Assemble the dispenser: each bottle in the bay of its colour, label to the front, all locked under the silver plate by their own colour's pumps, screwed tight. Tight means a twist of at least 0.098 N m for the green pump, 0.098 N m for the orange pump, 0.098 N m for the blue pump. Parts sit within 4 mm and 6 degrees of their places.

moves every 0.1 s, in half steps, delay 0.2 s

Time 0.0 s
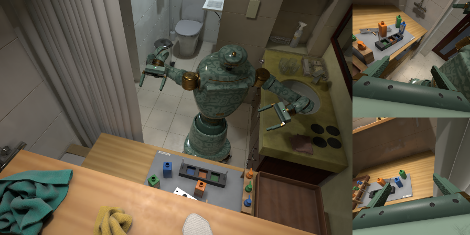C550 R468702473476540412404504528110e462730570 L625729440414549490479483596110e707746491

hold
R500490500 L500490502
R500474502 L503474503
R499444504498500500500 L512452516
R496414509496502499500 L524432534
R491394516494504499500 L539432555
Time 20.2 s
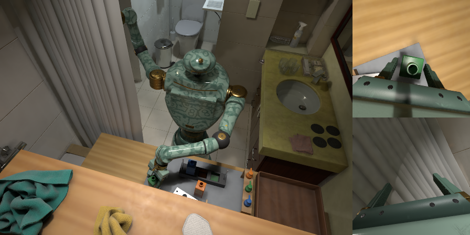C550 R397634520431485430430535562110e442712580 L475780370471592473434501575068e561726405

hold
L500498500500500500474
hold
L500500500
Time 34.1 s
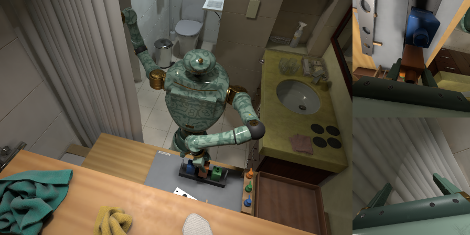C550 R398634520431485430430535562110e442712580 L546772389537593490528499596048e595699400

L500524500
L502516500
L500508502
hold
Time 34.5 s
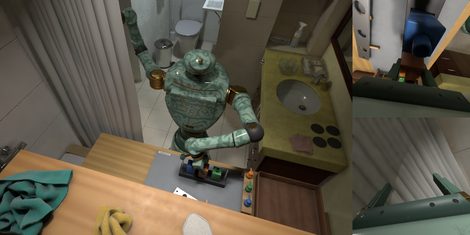C550 R397634520431485430430535562110e442712580 L546777388536593490528499596048e595702399

L500500500
hold
L502500500500500500515
hold
hold
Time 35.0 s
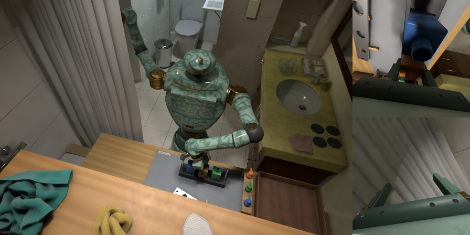C550 R398634520431485430430535562110e442712580 L547778389536593490528499596048e595703399

hold
L498496502
L494486502
L488470503
L478446501500502500500
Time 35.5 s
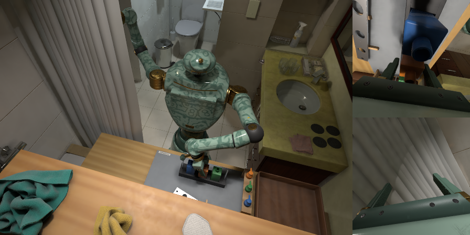C550 R398634520431485430430535562110e442712580 L546777389536593490528499596063e594702399

L468428494500504500500
L456432466500510500500
L449446434500516500500
L448468408500520500500
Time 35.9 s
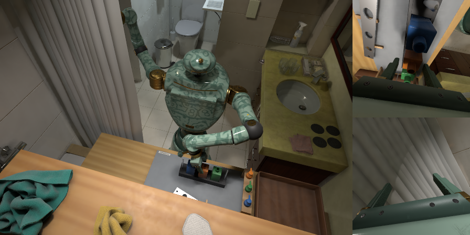C550 R398634521431485430430535562110e442712580 L541766388536593490530499595063e589694401

L451490394498522500500
L457520396496524500500
L462544406496522500500
L470572425498516498500
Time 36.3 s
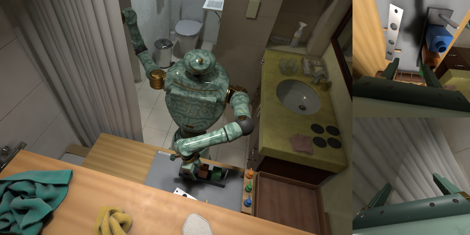C550 R397634520431485430430535562110e442712580 L530762366534593484545499589063e576695402

L479590447498512500500
L489594471496508500500
L495584484
L498560494498502500500
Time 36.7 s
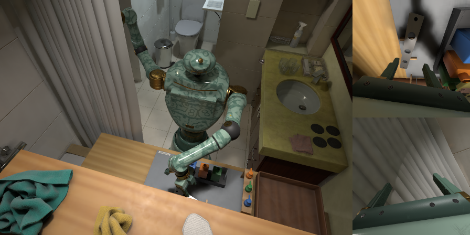C550 R397634520431485430430535562110e442712580 L525776355533592481552499585063e566708402

L500536498
L500518500
L500510500
L500504500
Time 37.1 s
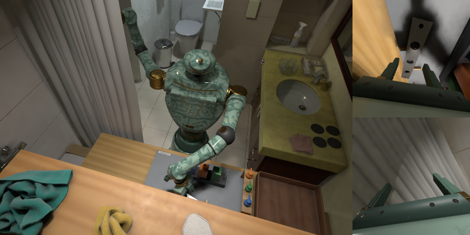C550 R397634520431485430430535562110e442712580 L525787354533592479553500585063e564714403

hold
hold
hold
hold
L506510500
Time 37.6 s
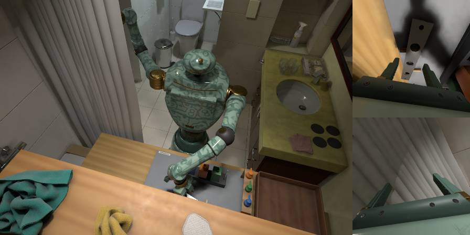C550 R397634520431485430430535562110e442712580 L525787354533592479554500584063e564715403

L512522497
L516534493
L516538491
L512532493500500502500
L508520496
